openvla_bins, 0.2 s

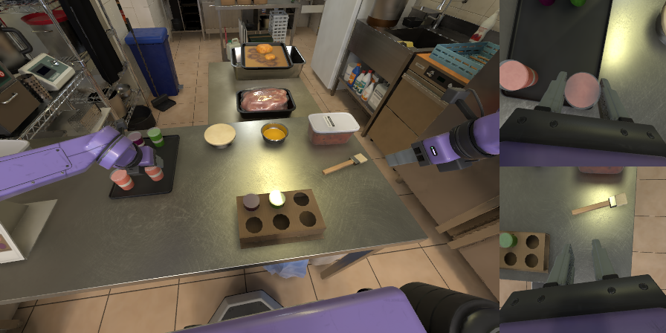R 361 -21 458, -17 18 97, 94 -26 21, 30. L -321 -7 616, -8 16 98, 99 -12 10, 49. Base. Head -10 51. Camera 575, 0 -63 -78

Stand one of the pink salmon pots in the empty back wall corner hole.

128 128 128 128 128 128 82 153 115 105 126 134 135 121 128 128 128 128 128
